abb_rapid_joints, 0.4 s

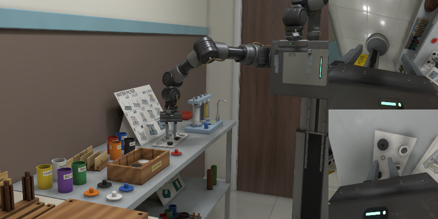R joints 100 11 130 89 49 10 125, 475 -536 49, 0 1 -100, 71 -71 -1, 26. L joints 142 10 -116 105 -61 45 -160, 452 80 408, 0 0 -100, 26 -97 0, 110. Torso joints 804. Base. Camera 1994 758 528, -74 -65 -17, -66 75 0
T_ROB_R: MoveAbsJ [99.5,10.8,129.9,88.8,48.8,10.4,124.8], vmax, fine, tool0;
T_ROB_R: g_MoveTo 25.8;
T_ROB_L: MoveAbsJ [142.1,9.5,-116.1,104.9,-60.5,45.5,-159.7], vmax, fine, tool0;
T_ROB_L: g_MoveTo 110.0;
Set_torso [803.7];
Set_base [0.0,0.0,0.0];

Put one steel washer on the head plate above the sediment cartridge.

T_ROB_R: MoveAbsJ [98.0,10.6,130.5,88.4,47.9,9.0,125.3], vmax, fine, tool0;
T_ROB_L: MoveAbsJ [142.1,9.5,-116.1,104.8,-60.6,45.5,-159.7], vmax, fine, tool0;
Set_base [-0.2,0.0,0.0];
